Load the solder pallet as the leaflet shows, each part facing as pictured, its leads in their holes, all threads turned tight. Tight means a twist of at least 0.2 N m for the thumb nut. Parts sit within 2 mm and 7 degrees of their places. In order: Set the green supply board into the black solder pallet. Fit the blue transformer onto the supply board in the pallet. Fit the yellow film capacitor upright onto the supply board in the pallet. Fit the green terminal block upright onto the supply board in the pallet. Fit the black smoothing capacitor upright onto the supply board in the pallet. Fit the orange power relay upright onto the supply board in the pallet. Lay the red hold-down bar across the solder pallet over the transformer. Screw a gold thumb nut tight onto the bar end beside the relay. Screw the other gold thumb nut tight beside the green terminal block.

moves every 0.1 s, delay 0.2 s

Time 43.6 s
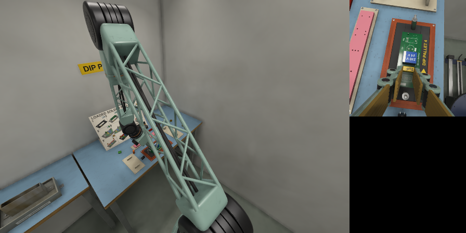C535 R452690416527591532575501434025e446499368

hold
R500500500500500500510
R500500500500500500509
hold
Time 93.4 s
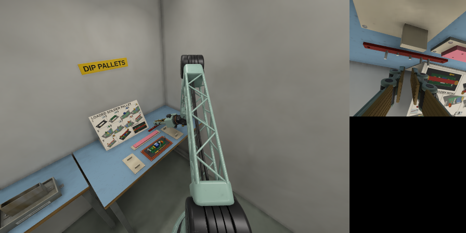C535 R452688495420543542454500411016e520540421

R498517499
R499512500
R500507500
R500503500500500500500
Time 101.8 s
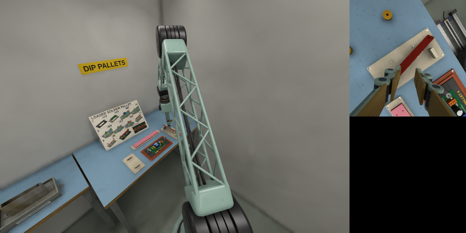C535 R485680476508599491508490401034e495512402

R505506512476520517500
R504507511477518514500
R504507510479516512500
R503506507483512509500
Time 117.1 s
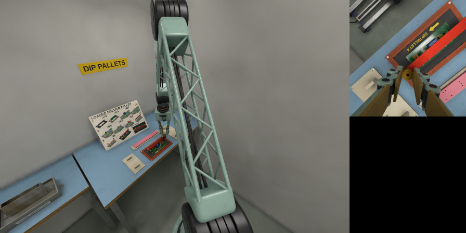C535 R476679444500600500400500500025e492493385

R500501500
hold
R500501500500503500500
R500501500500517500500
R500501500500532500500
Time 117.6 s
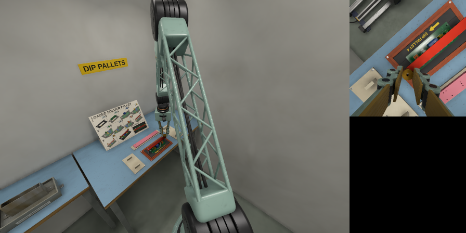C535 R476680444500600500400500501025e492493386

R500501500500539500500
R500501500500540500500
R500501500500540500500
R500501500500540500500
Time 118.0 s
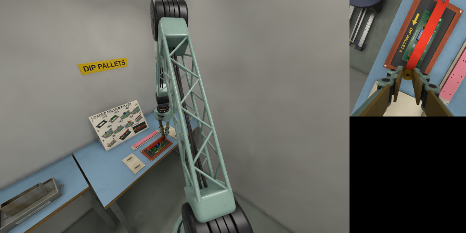C535 R476680444500600500411500546024e492493386

R500501500500540500500
R500501500500540500500
R500501500500540500500
R500501500500541500500
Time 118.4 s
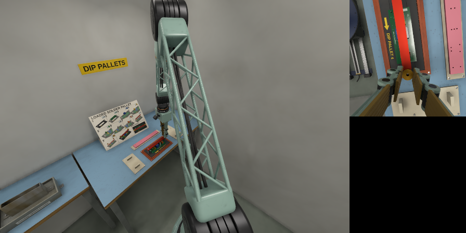C535 R476680444500600500452500588024e492493386

R500501500500540500500
R500501500500540500500
R500501499500540500500
R500501499500540500500
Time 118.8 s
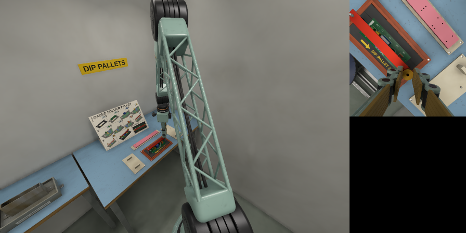C535 R476680444500600500511500599024e492494386

R500501500500541500500
R500501500500542500500
R500501500500542500500
R499501500500542500500
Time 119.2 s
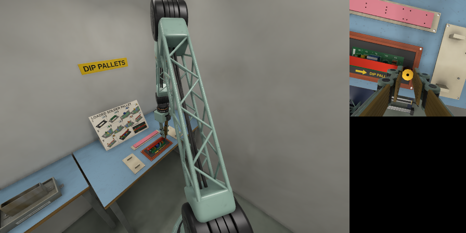C535 R476680444500600500566500575024e492494386

R499501500500542500500
R500501500500542500500
R500501500500542500500
R500501500500542500500
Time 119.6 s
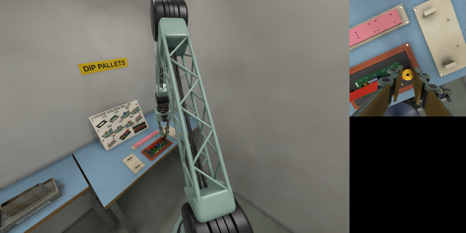C535 R476680444500600500598500522024e491494386

R500501500500542500500
R500500500500542500500
R500500500500542500500
R500500500500542500500
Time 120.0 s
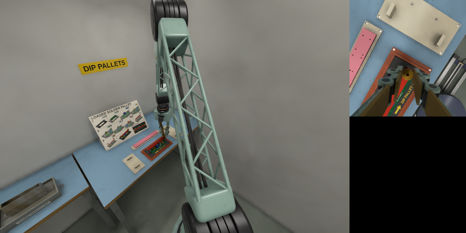C535 R476680444500600500592500460024e492494386

R500500500500541500500
R500500500500540500500
R500500500500540500500
R500500500500540500500
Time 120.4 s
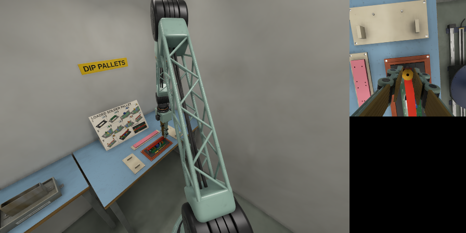C535 R476680444500600500551500414024e492494386

R500500500500540500500
R500500500500540500500
R500500500500540500500
R500500500500540500500
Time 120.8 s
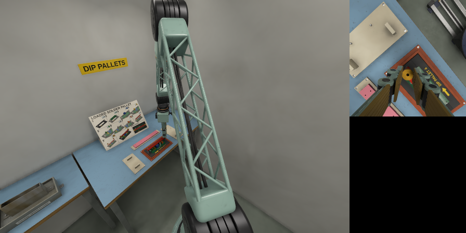C535 R476680444500600500493500400024e492494386

R500500500500540500500
R500500500500540500500
R500500500500540500500
R500500500500536500500
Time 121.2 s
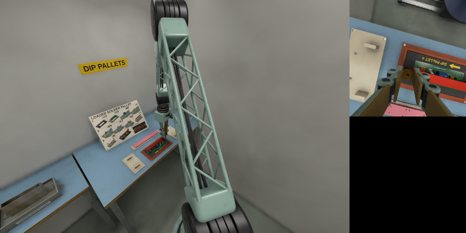C535 R476680444500600500438500422024e492494386

R500500500500522500500
R500500500500508500500
hold
hold
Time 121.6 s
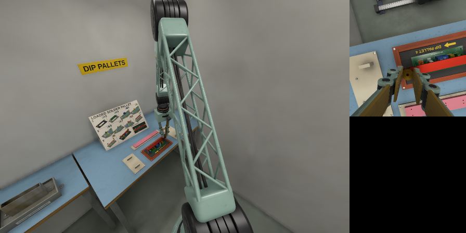C535 R476680444500600500411500454024e492494386

R500500500500499500510
R500500500500495500507
R500500500500481500500
R500501500500466500500
R500501500500460500500
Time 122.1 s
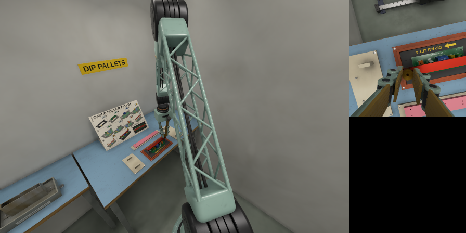C535 R476680444500600500414500449030e492494386

R500500500500459500500
R500500500500459500500
R500500500500459500500
R500500500500460500500
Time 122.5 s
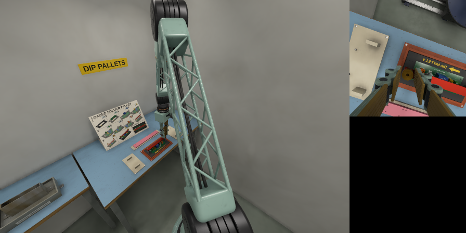C535 R476680444500600500457500409031e492494386

R500500500500460500500
R500500500500459500500
R500500500500459500500
R500500500500460500500
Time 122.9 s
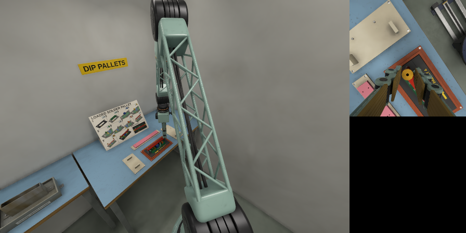C535 R476680444500600500517500401031e492494386

R500500500500460500500
R500501500500459500500
R500500500500459500500
R500500500500460500500
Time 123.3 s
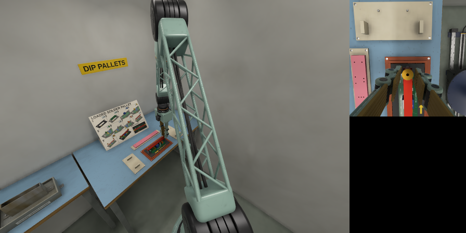C535 R476680444500600500570500429031e492494386

R500500500500460500500
R500500500501459500500
R500501500501459500500
R500500500500460500500
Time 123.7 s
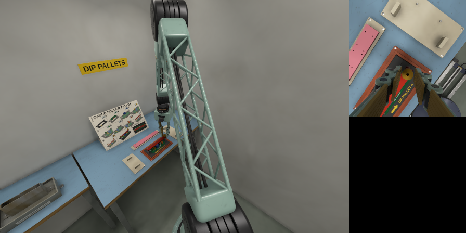C535 R476680444500600500598500482031e492494386

R500500500500460499500
R500500500500459499500
R500500500500459500500
R500501500500460500500
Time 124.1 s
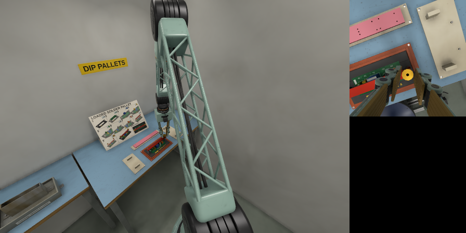C535 R476680444500600501591500542031e492494386

R500500500500460500500
R500500500500459500500
R500500500500459500500
R500500500500460500500
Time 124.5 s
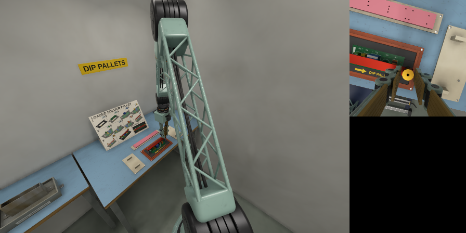C535 R476680444500600500550500586031e492494386

R500500500500460500500
R500500500500460500500
R500501500500459500500
R500500500501459500500
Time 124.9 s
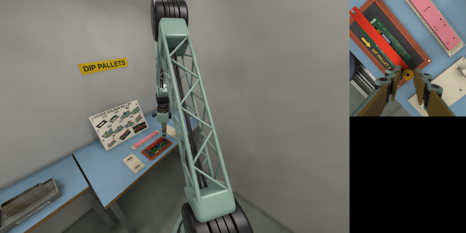C535 R476680444500600500492500600031e492494386

R500500500501459500500
R500500500500460499500
R500501500500460499500
R500500500500459500500
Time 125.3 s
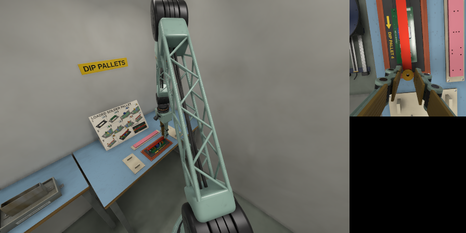C535 R476680444499600501436499577031e492494386

R500499500500464500500
R500500500500480500500
hold
hold
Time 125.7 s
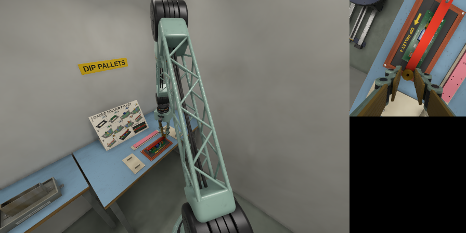C535 R476680444500600500405500532031e492494386

hold
R500500500500502500489
R500500500500505500500
R500500500500519500500
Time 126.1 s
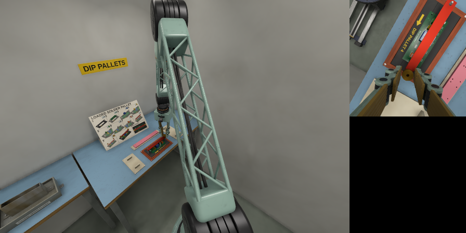C535 R476680443500600500405500531031e492494386

R500500500500533500500
R500500500500540500500
R500500500500541500500
R500500500500541501494
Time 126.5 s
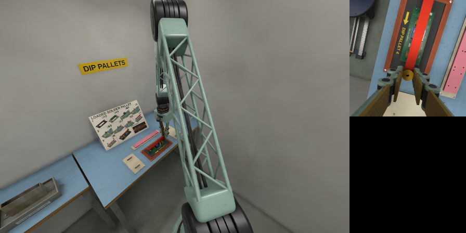C535 R476680444500600500421500561024e492494386

R500500500500541501500
R500500500500541500500
R500500500500541500500
R500500500500541500500
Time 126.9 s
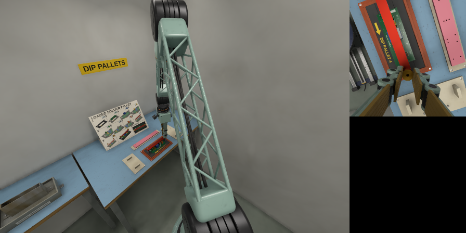C535 R476681444500600500471500596024e492494386

R500500500500540500500
R500500500500540500500
R500500500500541501500
R500500500500541501500
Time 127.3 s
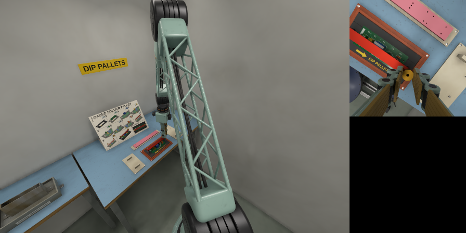C535 R476681444500600500531500595024e491494386

R500500500500540500500
R500500500500540500500
R500500500500541500500
R500500499500541500500
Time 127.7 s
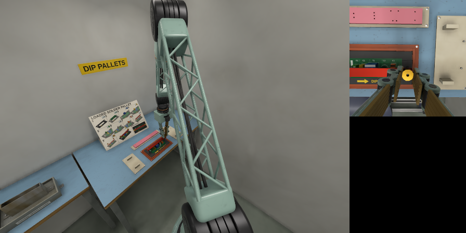C535 R476681444500600501580500560024e491494386

R499500500500541500500
R500500500500540501500
R500500500500540501500
R500500500500541500500
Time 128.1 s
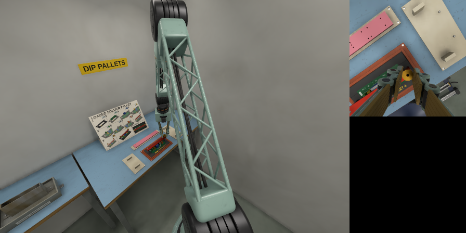C535 R476681444500600500600500503024e491494386

R499500500500541500500
R500500500500541501500
R500500499500541501500
R500500499500540500500
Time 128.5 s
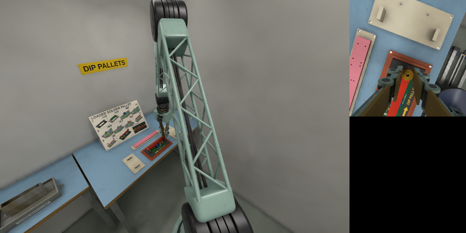C535 R476681444500600500584500445024e491494386

R499500500500540500500
R499500500500541501500
R499500500500541501500
R500500499500541500500
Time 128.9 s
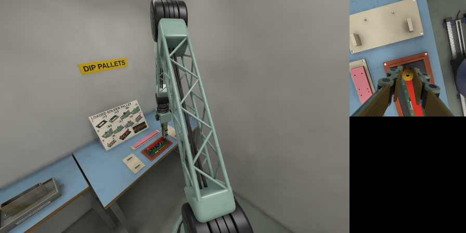C535 R476681444500600500537500407024e491494386

R500500500500540500500
R500500500500540501500
R499500500500541501500
R499500500500541500500
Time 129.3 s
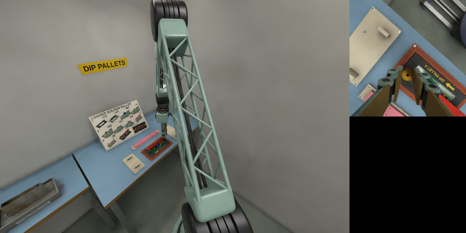C535 R476681444500600500478500403024e491494386

R499500500500541500500
R500500499500541500500
R500500499500535500500
R500500500500520500500
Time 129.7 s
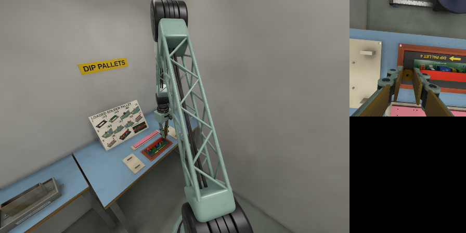C535 R476681444500600500425500434024e492494386

hold
hold
R500500500500499500510
R500500500500495500507
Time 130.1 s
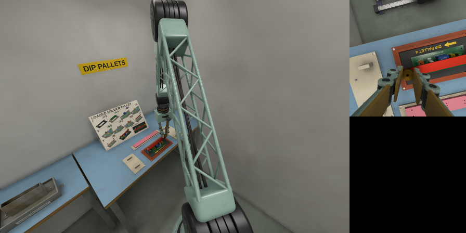C535 R476681444500600500411500454024e492494386

R500500500500481500500
R500500500500466500500
R500500500500459500500
R500500500500459500500
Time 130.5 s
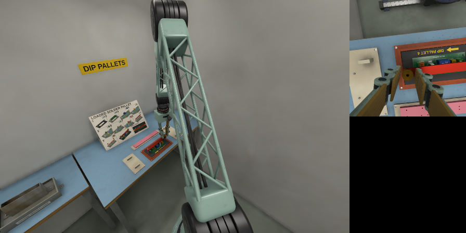C535 R476681444500600500421500438031e492494386

R500500500500460500500
R500500500500459500500
R500500500500459500500
R500500500500459500500
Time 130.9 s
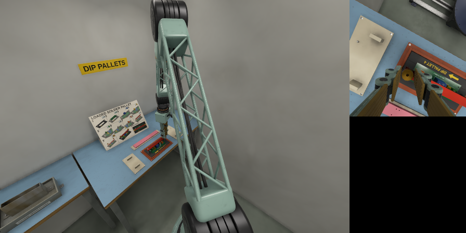C535 R476681443500600500471500404031e492494386

R500500500500460500500
R500500500500460500500
R500500500500460500500
R500500500500459500500
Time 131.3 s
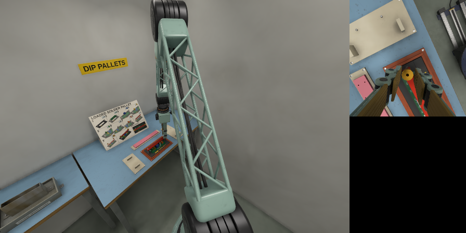C535 R476681443500600500532500405031e492494386

R500500500500459500500
R500500500500460500500
R500500500500460500500
R500500500500459500500
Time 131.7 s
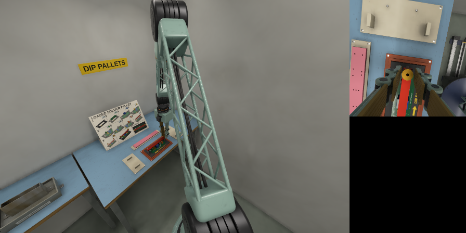C535 R476681443500600500580500441031e492494386

R500500500501459500500
R500500500501460500500
R500499500500460500500
R500500500500459499500
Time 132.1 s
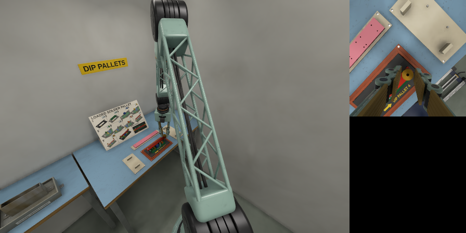C535 R476681443500600501600500498031e492494386

R500500500500459499500
R500500500500460500500
R500500500500460500500
R500500500500459500500
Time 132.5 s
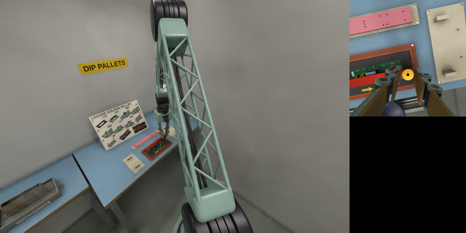C535 R476681443500600500583500555031e491494386

R500500500500459500500
R500500500500460500500
R500500500500460500500
R500500500500459500500
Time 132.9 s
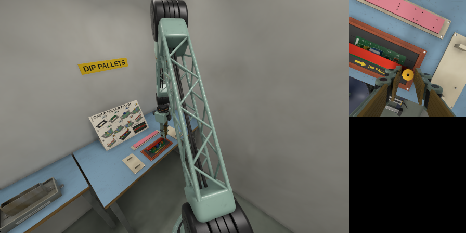C535 R476681443500600500536500593031e492494386

R500500500500459500500
R500500500500460500500
R500500500501460500500
R500500500501459500500
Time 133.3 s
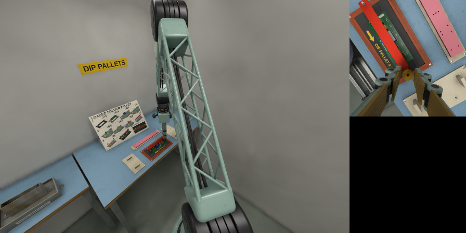C535 R476681443499600500476500597031e492494386

R500500500500459499500
R500500500500460499500
R500500500500460500500
R500499500500464500500
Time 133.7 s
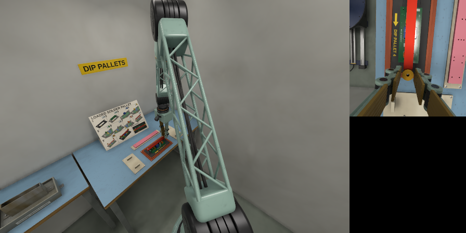C535 R476681443500600500425500566031e492494386

R500500500500480500500
R500500500500494500500
hold
hold
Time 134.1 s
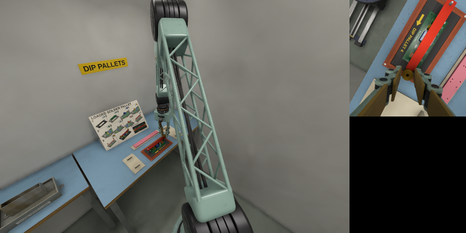C535 R476680443500600500405500531031e492494386

R500500500500502500489
R500500500500506500500
R500500500500519500500
R500500500500533500500
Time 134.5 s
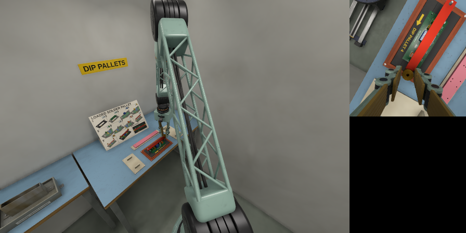C535 R476680444500600500405500532030e492494386

R500500500500540500500
R500500500500541500494
R500500500500541501500
R500500500500541501500
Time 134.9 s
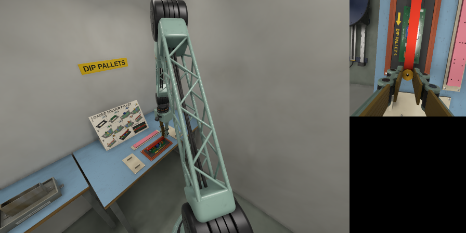C535 R476680444500600500431500573024e491494386

R500500500500541500500
R500500500500541500500
R500500500500541500500
R500500500500540500500
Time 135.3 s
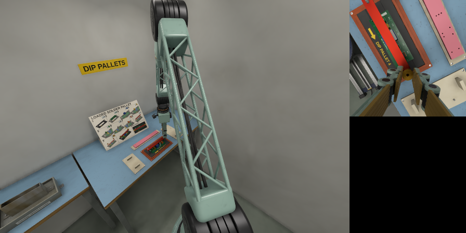C535 R476681444500600500486500599024e492494386

R500500500500540500500
R500500500500541500500
R500500500500541501500
R500500500500540501500
